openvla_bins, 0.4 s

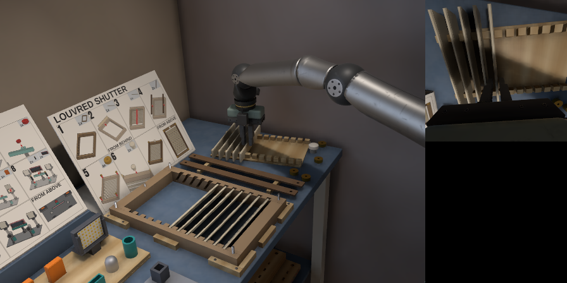R 115 -1 1355, 9 89 45, 93 9 -36, 14. Base. Camera 1459, -8 -89 -45

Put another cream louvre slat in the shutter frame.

127 129 128 128 128 128 0 128 128 128
